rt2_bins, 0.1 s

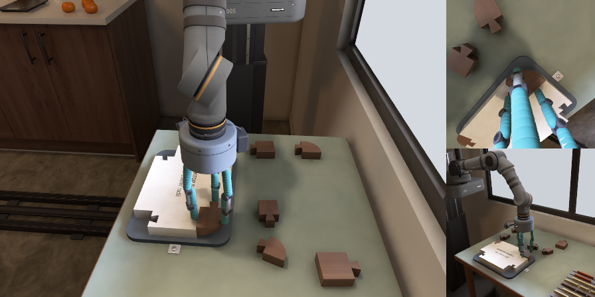R 637 -107 53, 0 0 -100, 96 -27 0, 57. Base. Camera 1110 -109 567, -80 5 -60, 7 100 -1

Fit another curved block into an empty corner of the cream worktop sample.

0 128 128 128 128 128 128 121 128 128 128
